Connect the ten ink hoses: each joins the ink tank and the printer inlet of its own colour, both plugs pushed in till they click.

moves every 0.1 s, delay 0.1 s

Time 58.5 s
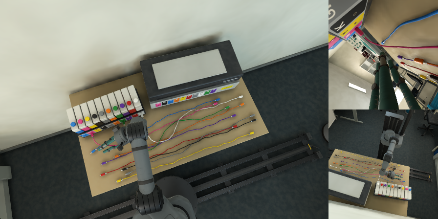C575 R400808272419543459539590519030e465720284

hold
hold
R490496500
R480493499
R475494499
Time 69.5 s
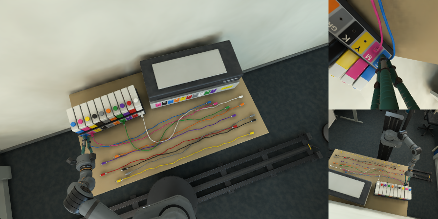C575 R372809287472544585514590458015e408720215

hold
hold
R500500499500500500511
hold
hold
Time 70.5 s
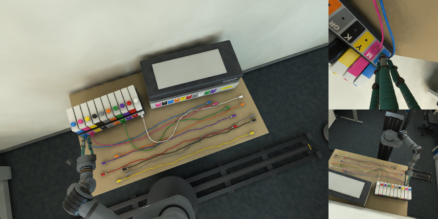C575 R374805282468545584516589458026e409715213

R522482478501484500500
R526490484500482500500
R528497490499482500500
R528502494499482501500
R529504497500482501500
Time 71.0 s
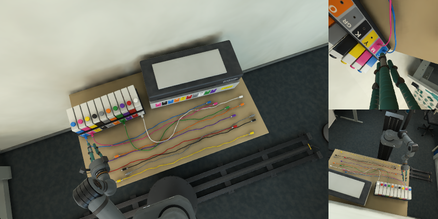C575 R388800274444545569529589466027e426708229

R529504497500482501500
R530504497500481501500
R531503498500481501500
R531502498500481501500e573509555
R531503497499481501500
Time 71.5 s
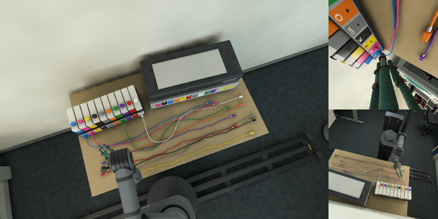C575 R404802273424544547538590477027e458714259

R531503496500481501500
R531503496500481500500
R531503497500480500500e557496519
R532504496499480500500
R533505496499481499500
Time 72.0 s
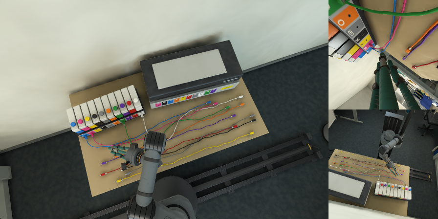C575 R421804271412543519542590491027e491715274

R532505497500481499500
R530506497500481500500
R524508496500482500500
R519511495500483499500
R512515495500484498500
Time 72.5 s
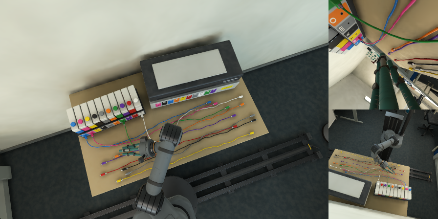C575 R435807269410543489543590506027e503717282

R505516496500485499500
R498516496500487500500
R495515496500490500500
R495509497500494499500
hold
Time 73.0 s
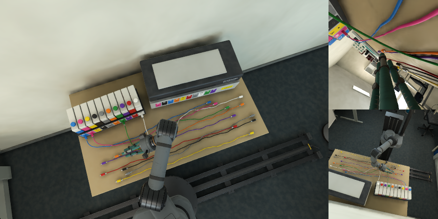C575 R434815267415544470541590514027e498724287

hold
hold
R489500497501501497500
R479500493502502493500
R475503490503502492500
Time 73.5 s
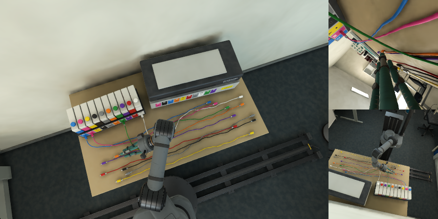C575 R430815265417548472546588515027e492720286

R478505492502502495500
R485510495501501498500
R493514498
R497510500
R499505500500500500473
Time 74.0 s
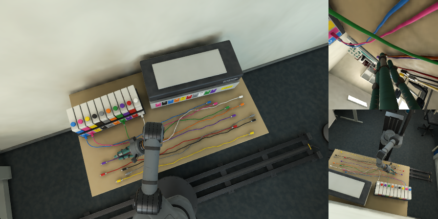C575 R423820263419553474550585516026e483722284

R500501499
hold
R500500499
hold
hold
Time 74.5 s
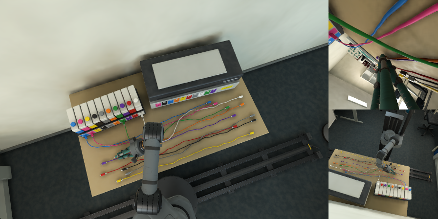C575 R423820262419553474550585516016e483722284

hold
hold
hold
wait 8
R503485502500504500500
R505470504500509500500
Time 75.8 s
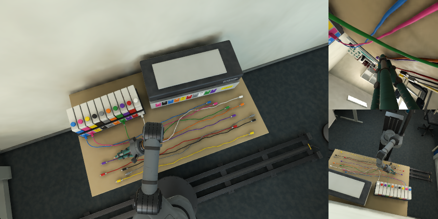C575 R423818263419553476551585515015e484720284

R505464506500513500500
R504467508499516501500
R503476511499518501500
R502485513500518501500e509488483
R501492514500519501500
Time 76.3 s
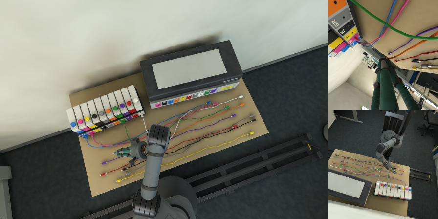C575 R426803268415553502553585499015e491705276

R500496514500519501500
R501499514500518500500
R501500514500519500500
R501499514500519500500
R501499514500519500500
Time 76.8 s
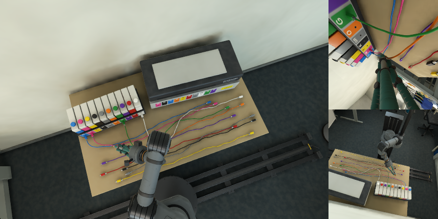C575 R426802276422553534549585478015e489706269

R501500514500519500500
R501500514501519500500
R501499514501519500500
R501499513500519500500
R501500514500519500500
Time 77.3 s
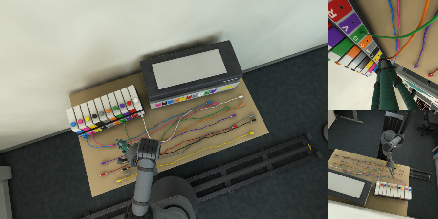C575 R427801283437553557539585464015e476707262

R500501516501518500500
R499503517501518500500
R498505518500517500500
R496507519500516500500
R494509520501515500500
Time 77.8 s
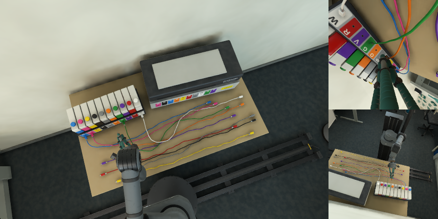C575 R427804292458553574526585454016e456707252

R493510520500514500500
R493510517500511500500
R495506510500506500500
R497502503500502500500
Re503497478
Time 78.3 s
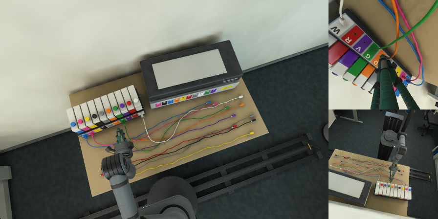C575 R424807299470553580518585451015e444710247

Re505497479
Re506497479
Re506497479
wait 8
R500500501
R497501508
R494502515499501500500
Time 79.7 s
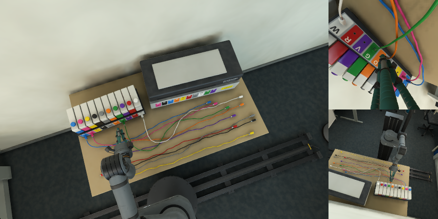C575 R424807300470552580518585451015e444710248

R494502514
R497501509
R498499507
R498499509
R497499513501500500500
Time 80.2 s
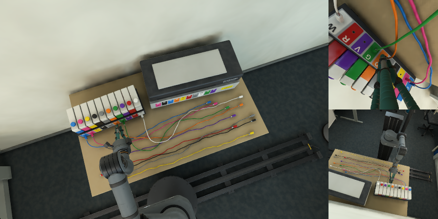C575 R422808305471554579518584449015e443709249

R496499515
R496499515
R497500511
R499499507
R500500503
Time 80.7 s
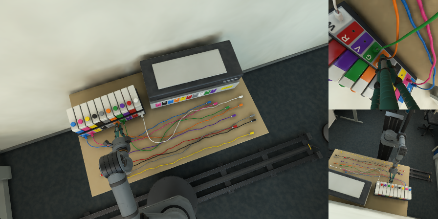C575 R421808307471555578519584449015e443709250

R500500500
R501500498
hold
hold
hold
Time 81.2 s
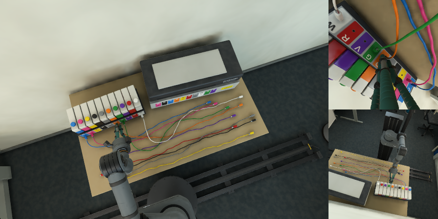C575 R421808306471553580518585450015e443710249

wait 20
R501500498500500500511
hold
hold
hold
R500499499
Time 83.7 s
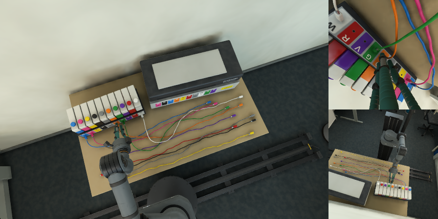C575 R421808306470553580518585450027e443710249

R502491491500497500500
R505482482500494500500
R507479475501489500500
R505481472501484500500
R502487474501482501500
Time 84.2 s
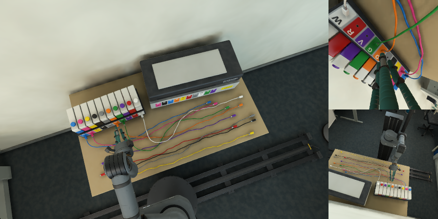C575 R424800296459553574526585454027e453703250

R499494478501482502500
R497500480501482502500
R496503481501481501500
R496504483501481501500
R497504483501482502500
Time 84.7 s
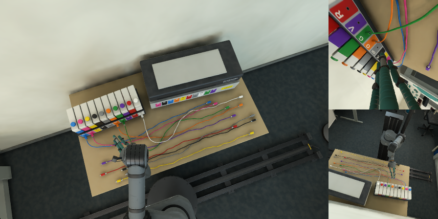C575 R423800285436551558538586467027e471706260

R497505482500482502500
R497505482500481501500
R497504482500481501500
R498504482500481501500
R498505481500481502500
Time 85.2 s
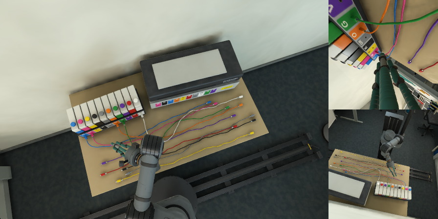C575 R421802274418548531545588483027e485710269

R498505482500482502500
R498505482500482501500
R498505482500482501500
R498505482500482501500
R498506483500482501500
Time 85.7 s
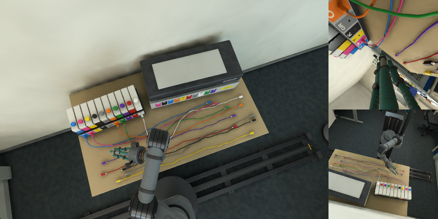C575 R420805264411546502546589499027e489714276

R496508485500483501500
R495510486500484500500
R494513487500484500500
R493516489500485501500
R493516493500487501500
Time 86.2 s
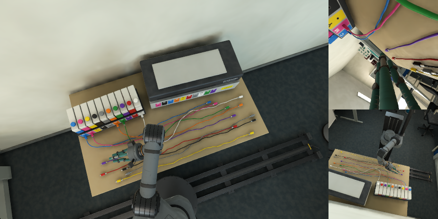C575 R417812257414544475542590512027e482720282

R493514495500490500500
R495509497500495500500
R498503499
hold
hold
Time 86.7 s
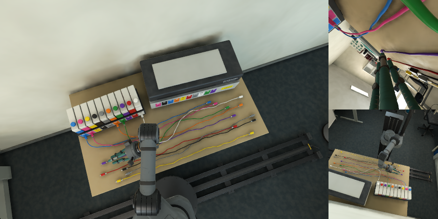C575 R415815256415544469541590515027e478724283

hold
hold
R491501498
R483501496500501500500
R479502494
R479503494500501500500
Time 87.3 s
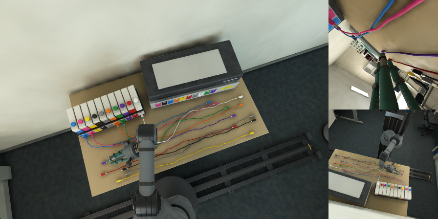C575 R410815255415544470541590515027e472724282

R482505495
R485507495500501500500
R491510497
R496512498
R499509500
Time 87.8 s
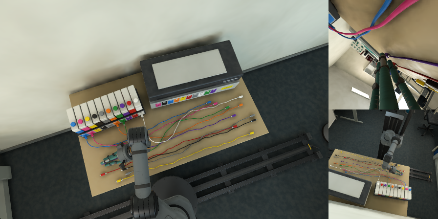C575 R402820252415544470541590514027e465729280

R500504501500501500473
hold
R500502500
hold
hold
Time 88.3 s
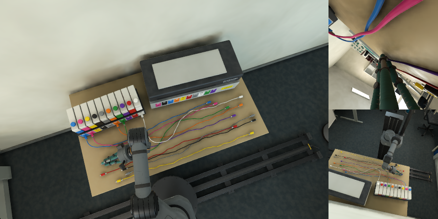C575 R402821252415544471541590514016e465730280

hold
hold
hold
hold
hold
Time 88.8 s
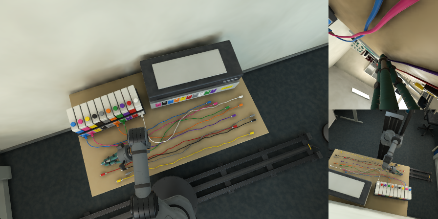C575 R402821252415544471541590514015e465730280

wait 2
R499487502500503500500
R499472505500506500500
R499461509500510500500
R499458515500514501500
R500464523500516501500e508465487
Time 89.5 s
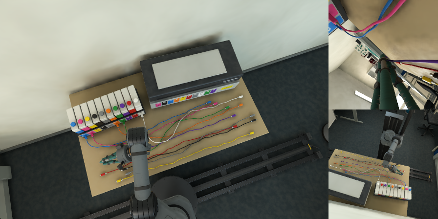C575 R402808255412545482544590509015e467715277

R501473528499516501500e507474488
R503483532500517501500e507487490
R506491533500518501500
R512496530500518501500
R517498526500517501500
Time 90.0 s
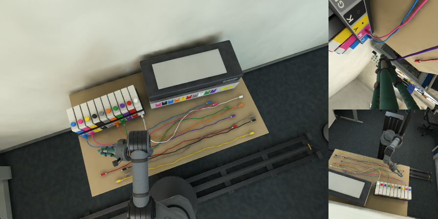C575 R405797273411544514543590493015e471706272

R523499523500517500500
R527501521500518500500
R530503519501518500500
R531505517500517500500e521507491
R532505516500517500500
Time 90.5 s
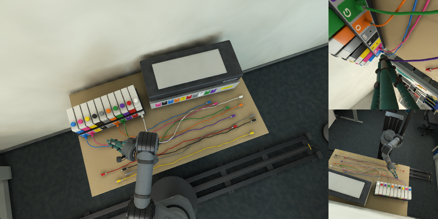C575 R420798284420544542539590480015e482709270

R533504515500518500500
R533504516500518500500
R532504517500517500500
R530505517500517500500
R526506517500517500500
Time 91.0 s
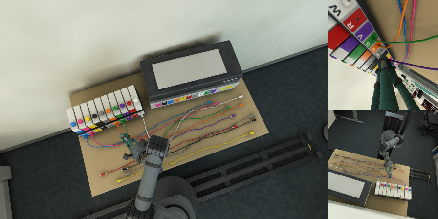C575 R438800293438544565530590468015e490714266

R520508518500516499500
R514509519500515499500
R508510520500515500500
R503511520500514500500
R498510518500512499500
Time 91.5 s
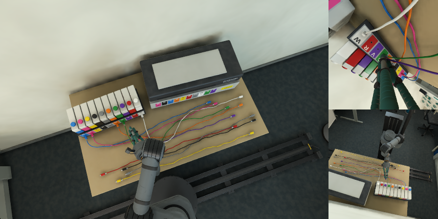C575 R445806304458544580520590461015e479717264

R495509516500510499500
R496505510500506500500
Re489499488
R499500500500501500500
Re498498492
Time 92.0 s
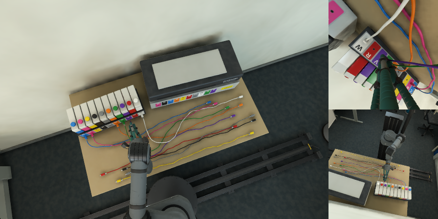C575 R444808308467544584516590459015e469718261

hold
hold
hold
hold
hold
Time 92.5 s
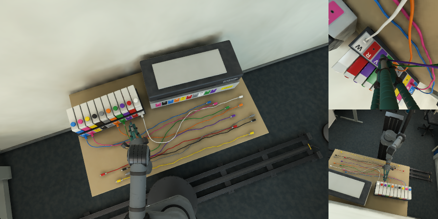C575 R443808308467544583516590459015e468718259

hold
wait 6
R496501508
R493503515
R495503514
R497501509
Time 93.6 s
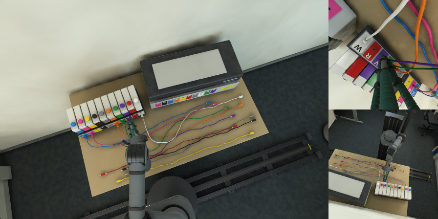C575 R441809313467544584516590459015e466718260

R498499507501500500500
R497499509
R496499513
R496499516
R496499515
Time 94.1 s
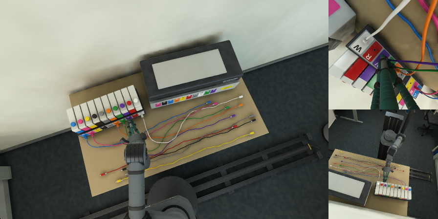C575 R440809315467545583516589458015e465717261

hold
R498499507
R499499503
R500499500
R501499498
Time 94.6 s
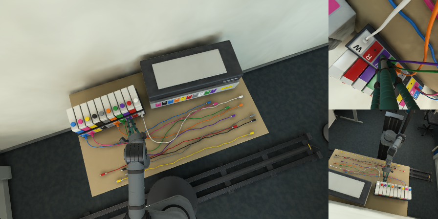C575 R440809315467544584516590459015e465718261

hold
R501499498
hold
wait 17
R500500500
hold
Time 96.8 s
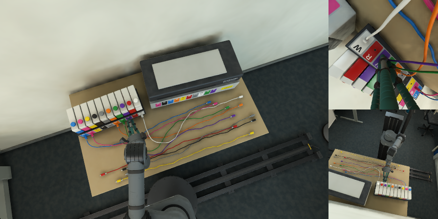C575 R440809315467543584516590460015e465718261

hold
hold
R500500500500500500512
hold
hold
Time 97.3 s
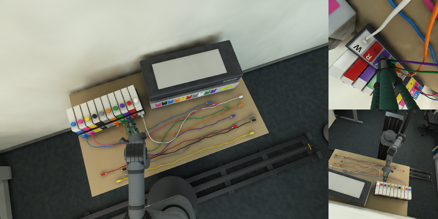C575 R440809315467543584516590460022e465718261

hold
R500499499
R502494492500498500500
R505486482500495500500
R506481472500490500500
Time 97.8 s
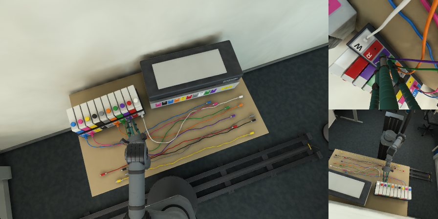C575 R442805310463544582518590461027e468716260

R503481465500486500500
R497486464500483501500e544491500
R492493466500482501500e538496494
R489498468500481500500e532499493
R487501469500481500500e527503496
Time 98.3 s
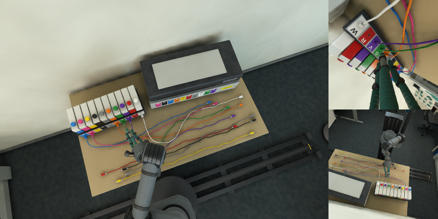C575 R439800291439544566530590468027e488711258

R488504471500481500500e525504500
R487504471500481500500
R487504471499481500500
R487504470499481500500
R488504470499481500500
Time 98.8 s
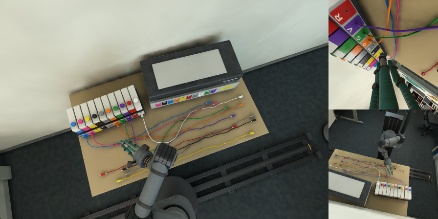C575 R433802277422543545538590479027e498713259

R488504470499482500500
R488504470500481500500
R488504470500481500500
R488505470499481500500e492500505
R488505471499482499500e490500508
